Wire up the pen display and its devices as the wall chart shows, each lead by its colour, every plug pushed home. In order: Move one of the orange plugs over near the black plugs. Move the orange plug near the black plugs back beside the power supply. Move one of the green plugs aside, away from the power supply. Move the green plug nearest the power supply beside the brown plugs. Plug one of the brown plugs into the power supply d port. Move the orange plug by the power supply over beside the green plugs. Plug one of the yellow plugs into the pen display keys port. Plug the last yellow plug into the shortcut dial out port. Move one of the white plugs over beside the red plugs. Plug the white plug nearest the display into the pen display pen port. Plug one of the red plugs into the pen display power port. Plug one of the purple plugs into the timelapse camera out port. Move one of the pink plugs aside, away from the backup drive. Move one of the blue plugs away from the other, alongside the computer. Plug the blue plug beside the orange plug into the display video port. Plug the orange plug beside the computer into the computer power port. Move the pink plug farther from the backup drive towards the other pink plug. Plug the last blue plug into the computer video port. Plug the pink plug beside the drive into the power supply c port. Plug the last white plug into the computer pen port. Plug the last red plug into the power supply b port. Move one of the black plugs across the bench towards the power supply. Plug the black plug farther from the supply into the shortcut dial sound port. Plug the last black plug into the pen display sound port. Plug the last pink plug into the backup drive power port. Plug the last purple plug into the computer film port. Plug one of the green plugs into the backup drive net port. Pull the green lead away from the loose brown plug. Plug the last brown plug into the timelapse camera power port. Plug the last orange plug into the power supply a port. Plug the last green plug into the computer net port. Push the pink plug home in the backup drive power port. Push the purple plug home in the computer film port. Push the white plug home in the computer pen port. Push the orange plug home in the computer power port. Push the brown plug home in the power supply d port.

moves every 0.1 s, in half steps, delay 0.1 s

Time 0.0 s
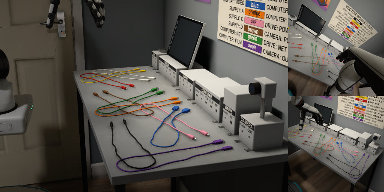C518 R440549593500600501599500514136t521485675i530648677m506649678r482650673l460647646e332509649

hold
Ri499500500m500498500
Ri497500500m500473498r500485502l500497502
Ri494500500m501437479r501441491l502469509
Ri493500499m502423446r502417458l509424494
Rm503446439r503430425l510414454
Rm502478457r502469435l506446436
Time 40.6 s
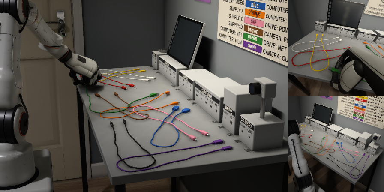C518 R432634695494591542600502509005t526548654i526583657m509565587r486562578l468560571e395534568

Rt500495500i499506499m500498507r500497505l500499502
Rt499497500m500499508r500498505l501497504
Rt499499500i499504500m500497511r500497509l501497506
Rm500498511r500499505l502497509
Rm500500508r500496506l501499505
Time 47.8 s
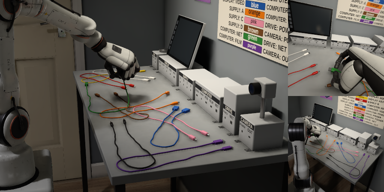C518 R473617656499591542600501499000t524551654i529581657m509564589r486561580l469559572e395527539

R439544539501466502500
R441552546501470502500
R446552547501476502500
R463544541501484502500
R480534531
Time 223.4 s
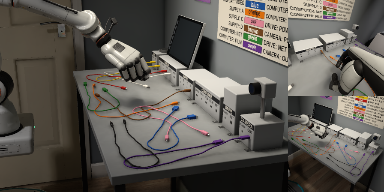C518 R490612640529590531575499433014t525541655i524592656m508561605r486557593l470556585e346527632

B499507500
hold
hold
hold
hold
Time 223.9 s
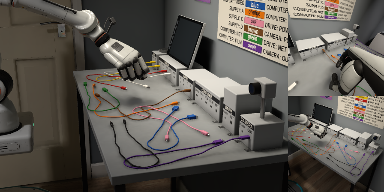C518 R490612642528590532575500434014t525541655i524592656m508561605r486557593l470556585e345527634

R525506471500492500500
R553514442500484500500
R567516425500482500500
R565510426500482500500
R561506428501482497500
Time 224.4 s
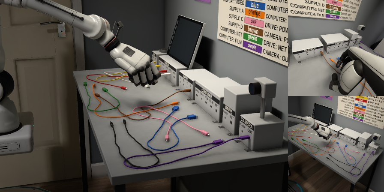C518 R502615628523591535583501444014t525541655i524592656m508561605r486557593l470556585e361527633

R567508425501482497500
R572514418499482498500
R569520422499482498500
R556524436501484497500
R543522449500488496500
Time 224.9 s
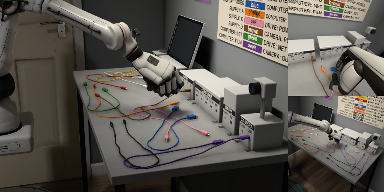C518 R520620609515591539592502460014t525541655i524592656m508561605r486557593l470556585e384534623

R531516465500494496500
R516506480500498496500
hold
R498498501499500498500
R498498501
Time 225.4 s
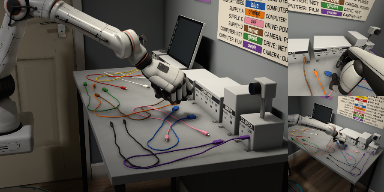C518 R525622605515591540593500463014t525541655i524592656m508561605r486557593l470556585e389537620

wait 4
R496496502
hold
hold
R498498501
hold
R502506508500502500500
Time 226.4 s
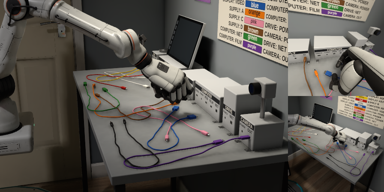C518 R525622605516591539593500463014t525541655i524592656m508561605r486557593l470556585e389536620

R508526523501508502500
R509542534500512504500
R507544530499510503500
R504532516500506500500
R501526506
